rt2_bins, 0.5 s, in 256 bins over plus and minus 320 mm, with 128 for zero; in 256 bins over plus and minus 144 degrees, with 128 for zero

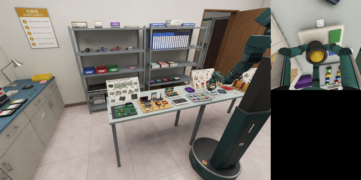R 545 -144 57, -12 7 -99, -87 48 14, 50, tips 0 -34 152, 30 17 152, -28 16 152. Base. Camera -782 1083 810, 88 -9 -46, -11 -99 -2

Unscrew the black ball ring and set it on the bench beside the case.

0 128 128 128 128 128 128 153 128 120 130 137 134 131 119 133 131 128 128 128
